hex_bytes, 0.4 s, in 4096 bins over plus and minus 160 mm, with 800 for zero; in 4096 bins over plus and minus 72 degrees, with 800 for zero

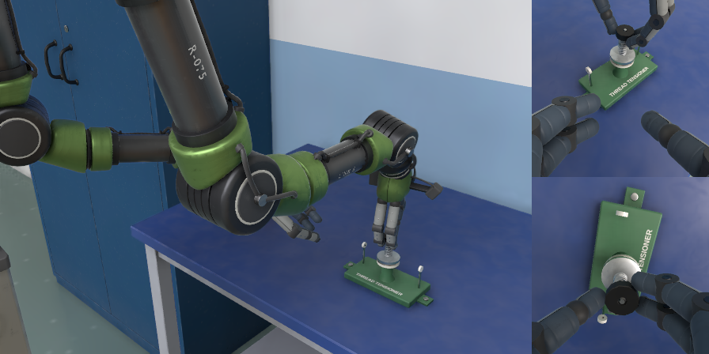R 216 599 967, -1 100 0, -45 0 -89, 21, tips 0 -20 145, 12 17 146, -12 18 146. L 67 578 967, 79 62 -1, -1 0 -100, 34, tips 0 26 145, 12 -25 147, -12 -25 147. Base. Camera 708, -1 44 90, 100 3 0

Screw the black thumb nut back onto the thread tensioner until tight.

7FC80480A7FE80A3D5C7D8007E180180082280380081F804801804801800800800BB0800800800800800800800800800800800800
